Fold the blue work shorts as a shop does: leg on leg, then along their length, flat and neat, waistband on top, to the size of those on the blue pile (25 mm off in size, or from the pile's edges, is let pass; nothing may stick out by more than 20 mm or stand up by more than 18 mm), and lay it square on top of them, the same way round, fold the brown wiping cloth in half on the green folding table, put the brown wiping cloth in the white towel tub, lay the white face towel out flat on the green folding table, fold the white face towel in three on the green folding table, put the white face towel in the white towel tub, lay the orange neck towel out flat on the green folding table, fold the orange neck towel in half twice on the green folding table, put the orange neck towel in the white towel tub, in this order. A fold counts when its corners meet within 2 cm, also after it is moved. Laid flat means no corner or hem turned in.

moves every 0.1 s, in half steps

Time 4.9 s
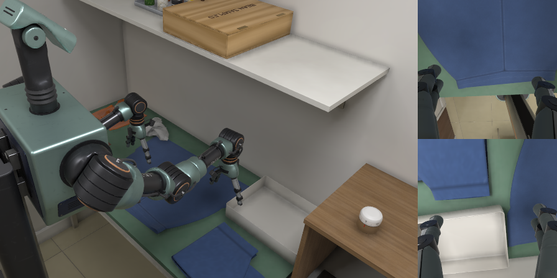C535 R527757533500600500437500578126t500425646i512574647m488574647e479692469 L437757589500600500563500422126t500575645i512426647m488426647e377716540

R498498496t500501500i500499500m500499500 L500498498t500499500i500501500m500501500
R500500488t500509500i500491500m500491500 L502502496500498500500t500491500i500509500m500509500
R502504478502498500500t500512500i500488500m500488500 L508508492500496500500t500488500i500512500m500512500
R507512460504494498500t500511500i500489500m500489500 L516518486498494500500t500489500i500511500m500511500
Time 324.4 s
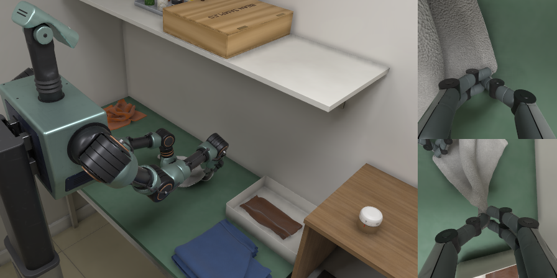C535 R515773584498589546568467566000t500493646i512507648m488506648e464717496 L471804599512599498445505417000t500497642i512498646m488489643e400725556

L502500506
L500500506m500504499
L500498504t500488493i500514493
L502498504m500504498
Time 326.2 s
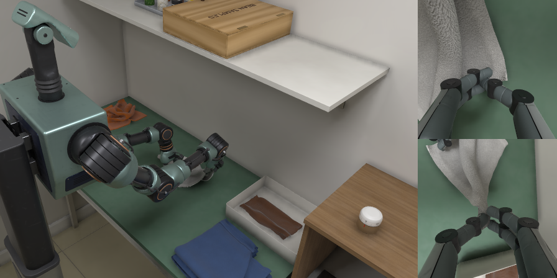C535 R515773584498589546568467566000t500493646i512507648m488506648e464717496 L472798602519598497442508419000t500496642i512499646m488490643e398725557

L498480504500504494500
L500482504500504494500
L500484502500504496500t500491493i500512492
L498488500i500512492
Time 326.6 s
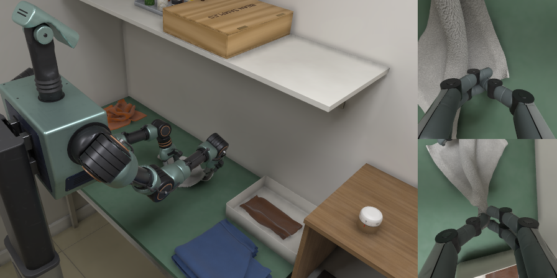C535 R515773584498589546568468566000t500493646i512507648m488506648e464717496 L472795603522597496440510421000t500496642i512499646m488490643e396726557

Lt500493495i500510494m500503499
Lt500500499i500504498m500498501
Lt500506502i500499501m500492503
L500498500500500498500t500506502i500498501
hold
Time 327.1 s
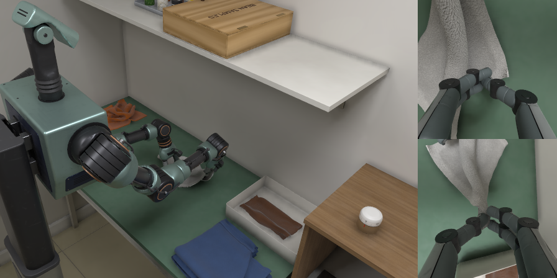C535 R515773584498589546568468566000t500493646i512507648m488506648e464717496 L472794603522597496440510421000t500499642i512498646m488487645e396726557

Lt500504501
Lt500505501i500498500
L498498496500500502500t500511502i500491501m500497500
L496498494t500523503i500479503m500493501
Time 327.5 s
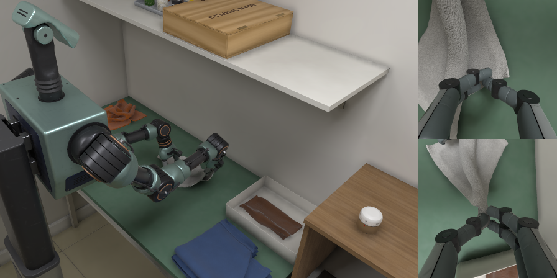C535 R515773584498589546568467566000t500493646i512507648m488506648e464717496 L472794603522597496440510421000t500501642i512499645m488482646e396726557

L496498492500502502500t500528503i500472503m500490501
L494500490500502502500t500523501i500478501
L494500490500502504500t500512500
L494500488500502504500t500504500i500495499
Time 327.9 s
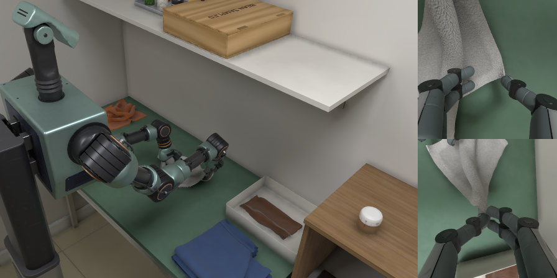C535 R515773584498589546568468566000t500493646i512507648m488506648e464717496 L471795602520598495438509422040t500530645i512472648m488473647e396727556

L496500488500502504500i500499499
L494502488500502504500
L494500488500502504500
L494500490
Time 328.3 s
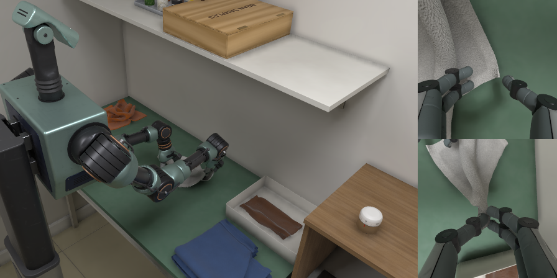C535 R515773584498589546568468566000t500493646i512507648m488506648e464717496 L470795600517598495437507423042t500530645i512471647m488473647e397727555

L496500492500500502500t500499501
L496500494i500501500
hold
Lt500499500
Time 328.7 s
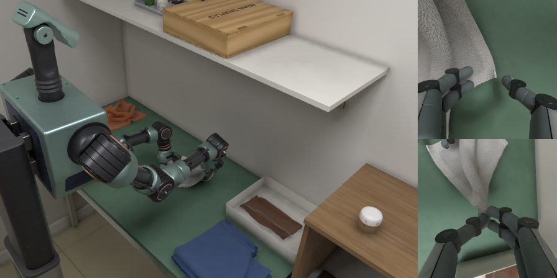C535 R515773584498589546568468566000t500493646i512507648m488506648e464717496 L470796599516599495437506423041t500530646i512471647m488473647e397727554

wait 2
L498502498
L498506498500500502500
L498510498502500502500
L498514498
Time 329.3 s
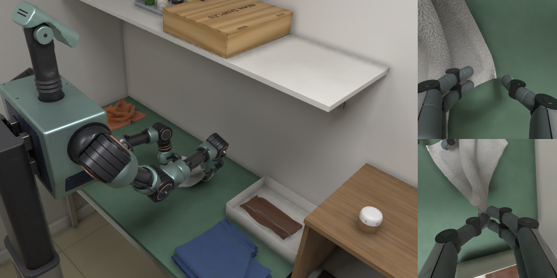C535 R515773584498589546568467566000t500493646i512507648m488506648e464717496 L469797599515599495437506423040t500529645i512472647m488473647e397727554

L496520496502500502500
L496520496
L498518496502500502500
L498516498
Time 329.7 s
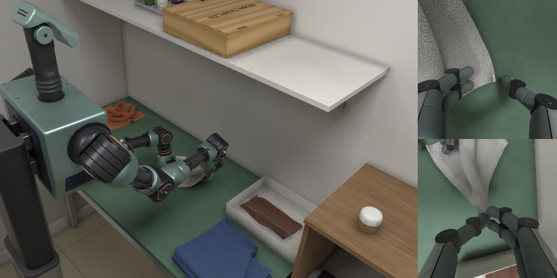C535 R515773584498589546568467566000t500493646i512507648m488506648e464717496 L469802598514599496437506423040t500529645i512472647m488473647e398726554

L500512498
L498508498
Lm500499500
hold
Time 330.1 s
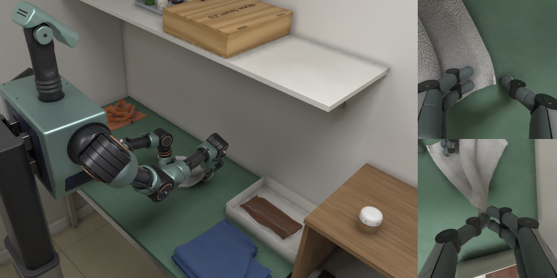C535 R515773584498589546568467566000t500493646i512507648m488506648e464717496 L469804598514599497437506423040t500529645i512472647m488473647e398726555

L498502498500500502500
hold
Lm500498500
Lt500496500i500505500m500503500
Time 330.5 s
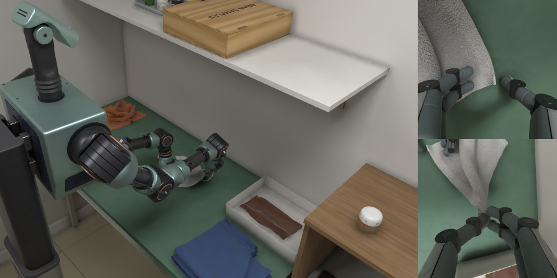C535 R515773584498589546568467566000t500493646i512507648m488506648e464717496 L469804598513599497437506423040t500529645i512472647m488473646e398726555

L500502500t500495500i500506499m500504500
L500502502
L502502502t500495500i500505500m500504500
L502500502t500495500i500504500m500504500
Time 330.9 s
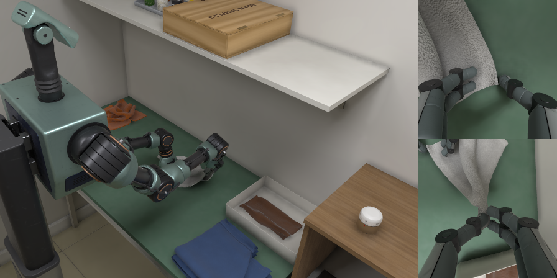C535 R515773584498589546568467566000t500493646i512507648m488506648e464717496 L470804599513599497437506423031t500525645i512478646m488477646e399725556

L502500502t500495500i500504500m500504500
L502500504t500495500i500505500m500503501
L502500504t500495500i500505500m500503501
L502500502t500495500i500504500m500503501
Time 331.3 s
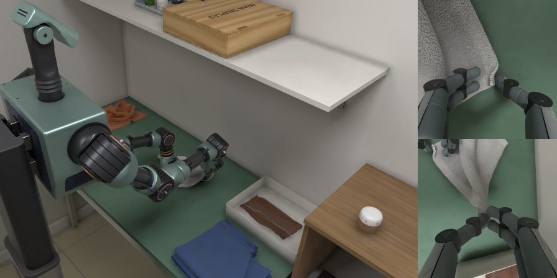C535 R515773584498589546568467566000t500493646i512507648m488506648e464717496 L471804600513599497437506423019t500519645i512483646m488482646e400724557

L502500502t500495500i500505500m500503501
L502500504t500495500i500505500m500503501
L502500504t500495500i500505500m500503501
L502502502t500495500i500505500m500503501
